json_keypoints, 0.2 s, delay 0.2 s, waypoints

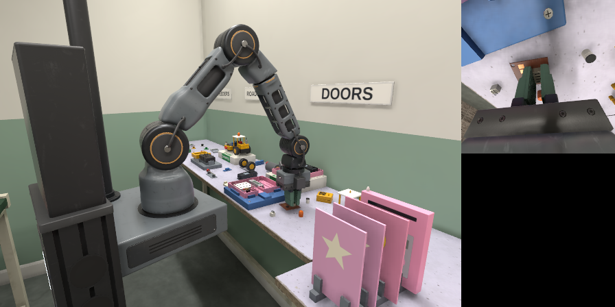R 439 -124 28, 1 1 -100, 93 -36 1, 12. Base. Camera -227 -613 385, 62 75 -23, 77 -64 -2
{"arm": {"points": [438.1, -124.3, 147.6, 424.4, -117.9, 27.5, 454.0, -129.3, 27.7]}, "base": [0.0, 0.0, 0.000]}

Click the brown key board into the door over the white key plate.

{"arm": {"points": [435.7, -103.7, 204.7, 423.4, -98.4, 84.7, 448.3, -108.1, 84.7]}, "base": [0.2, 0.0, 0.001]}
